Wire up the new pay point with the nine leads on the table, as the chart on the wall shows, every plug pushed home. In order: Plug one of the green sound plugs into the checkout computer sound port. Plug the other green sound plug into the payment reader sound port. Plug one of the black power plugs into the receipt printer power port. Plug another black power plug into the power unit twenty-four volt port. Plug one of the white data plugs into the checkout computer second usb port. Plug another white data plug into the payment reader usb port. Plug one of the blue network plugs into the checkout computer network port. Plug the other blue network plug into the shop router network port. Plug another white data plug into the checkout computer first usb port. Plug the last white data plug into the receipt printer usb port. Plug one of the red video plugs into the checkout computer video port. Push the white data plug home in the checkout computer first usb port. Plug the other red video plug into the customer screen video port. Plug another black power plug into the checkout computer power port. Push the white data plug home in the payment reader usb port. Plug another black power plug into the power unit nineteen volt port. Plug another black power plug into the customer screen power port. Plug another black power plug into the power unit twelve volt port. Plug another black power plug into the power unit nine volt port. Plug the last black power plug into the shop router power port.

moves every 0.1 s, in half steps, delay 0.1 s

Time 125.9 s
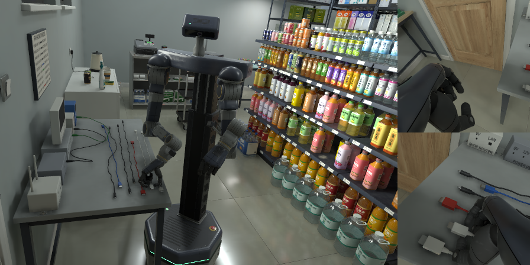C521 R465685533511593465405500469015t517526605i517568607m506544574r490541566l478540559e450649629 L521645511470594515545500590009t518471606i518436608m507457574r490459566l479461559e554649582

hold
Ri500496501
Ri500496501
R499516504t500503501i500496501
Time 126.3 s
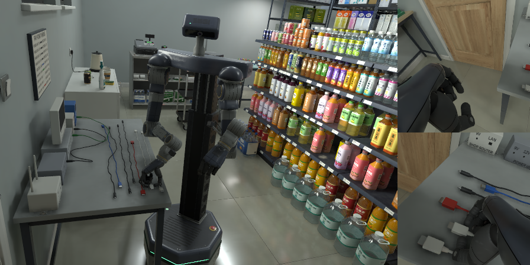C521 R465685533511593465405500469011t518528605i518565607m506544574r490541566l478540559e450649629 L521645510470594515544500590009t518471606i518436608m507457574r490459566l479461559e554649582

Rt500500501i501496501
Rt499498501i500496501
Ri500496501
Ri500496501
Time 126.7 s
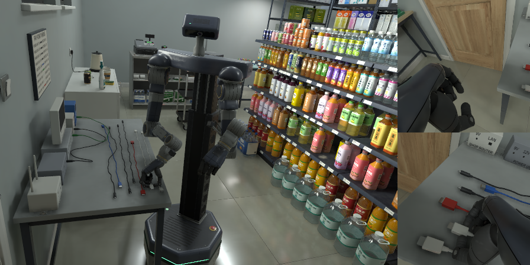C521 R465685533511593465405500470009t518528605i518560607m506544574r490541566l478540559e450649629 L520645510470594515544500590009t518471606i518436608m507457574r490459566l479461559e554649582

Ri500496501
Ri500498501
Rt500507498i501495497m500500499r500500499l500500499
Rt501515495i503488493m500500497r500500497l500500497
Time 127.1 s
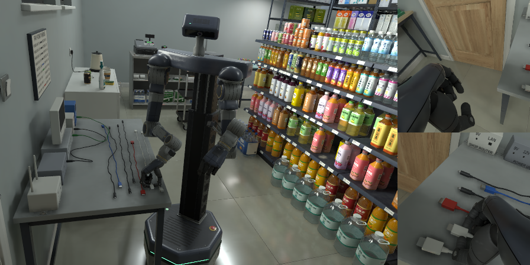C521 R465685533511593465405500470008t518527606i519557607m506544574r490541566l478540559e450649629 L520645510470594515544500590009t518471606i518436608m507457574r490459566l479461559e554649582

Rt502520491i504483489l501500497
R499510504t501519491m500500497r500500497
R499504504t501519490i504481489m500500497r500500497l501501498
R499490504i504480488m500500497l501500498
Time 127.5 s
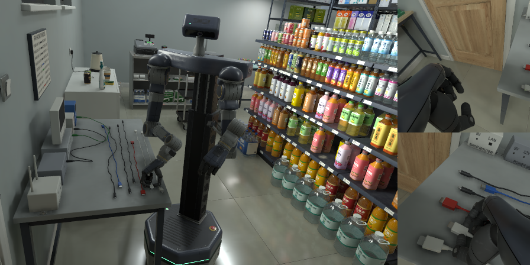C521 R465684533511593465405500469005t519531607i518559608m507544571r490540562l479540556e450649629 L521645510470594515544500590009t518471606i518436608m507457574r490459566l479461559e554649582

R499472504t501520489m500500497r500500497l500500498
R499452504t500518490i504480488m500500497l500500498
R500442503t500514492i503484491m500500497r500501497l500500498
R499452502t499509495i502488494m500500497l500501498
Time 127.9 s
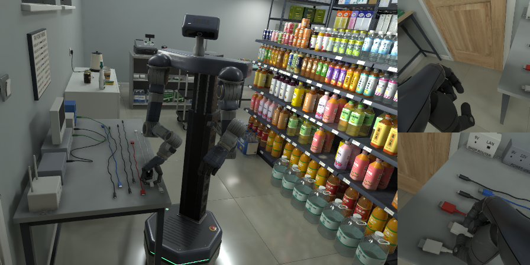C521 R465677534511593466405500469005t519531607i518558609m507544567r490540559l479540554e450649627 L520645510470594515544500590009t518471606i518436608m507457574r490459566l479461559e554649582

R499476502m500500497r500501497l500501498
Rm500501498
Ri502488493m500501498r499501498l500501499
hold
